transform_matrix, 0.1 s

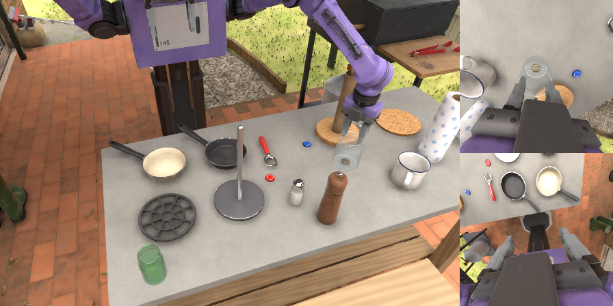R 354 -57 405, 0 0 -100, 0 -100 0, 94. L 626 406 123, 0 0 -100, -87 -50 0, 42. Camera 1236 -178 750, -70 22 -68, 31 95 -1
right matrix: 1.000 0.000 0.000 0.354 0.000 -1.000 0.000 -0.057 0.000 0.000 -1.000 0.405; gripper: 0.094
left matrix: 0.500 -0.866 0.000 0.626 -0.866 -0.500 0.001 0.406 -0.001 0.000 -1.000 0.123; gripper: 0.042

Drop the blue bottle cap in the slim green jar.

right matrix: 1.000 0.000 0.000 0.354 0.000 -1.000 0.000 -0.058 0.000 0.000 -1.000 0.405
left matrix: 0.515 -0.857 0.000 0.624 -0.857 -0.515 0.001 0.395 -0.001 0.000 -1.000 0.132; gripper: 0.052
